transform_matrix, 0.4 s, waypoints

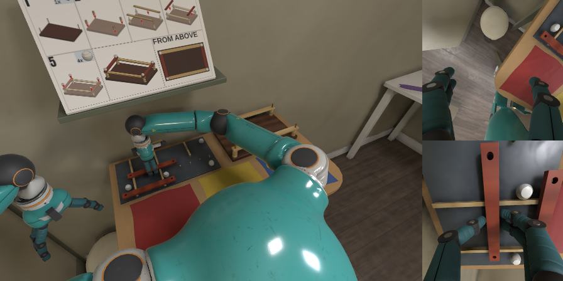R 543 63 27, 1 -1 -100, -99 15 -1, 23, tips 0 -20 145, 12 19 147, -12 19 147. L 332 330 184, 0 -1 -100, 34 -94 1, 126, tips 0 75 145, 12 -74 147, -12 -74 147. Base. Camera -74 147 719, 61 -38 -69, -55 -84 -3
right matrix: -0.153 -0.988 0.006 0.543 -0.988 0.153 -0.009 0.063 0.008 -0.008 -1.000 0.027; gripper: 0.023; thumb: 0.000 -0.020 0.145; index: 0.012 0.019 0.147; middle: -0.012 0.019 0.147
left matrix: 0.940 0.340 0.005 0.332 0.340 -0.940 -0.006 0.330 0.003 0.007 -1.000 0.184; gripper: 0.126; thumb: 0.000 0.075 0.145; index: 0.012 -0.074 0.147; middle: -0.012 -0.074 0.147
base: 0.000 0.000 0.000

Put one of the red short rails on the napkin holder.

right gripper: 0.003; thumb: 0.000 -0.010 0.142; index: 0.012 0.010 0.144; middle: -0.012 0.010 0.144
